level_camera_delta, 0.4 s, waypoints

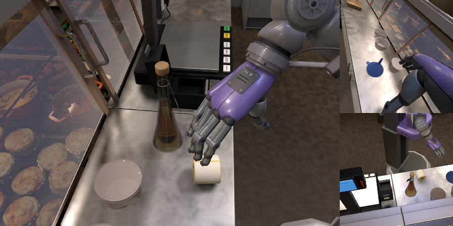R 94 365 278, 3 99 -10, -86 -2 -52, 93, tips 15 -25 114, 21 115 112, 4 116 116, -13 116 114, -28 109 93. Camera 650, -3 72 70, 100 4 0

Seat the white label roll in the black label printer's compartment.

R485579567477536492500t499512506i500489506m500492505r500491505l500494504
